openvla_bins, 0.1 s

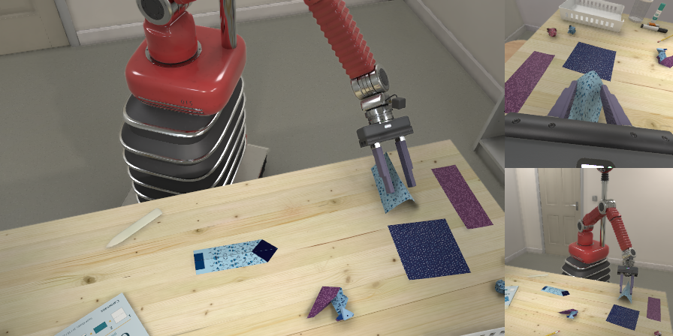R 373 44 1161, 27 96 -6, -95 25 -20, 50. Camera 969, 0 -64 -77

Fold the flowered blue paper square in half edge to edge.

129 129 127 128 128 128 99
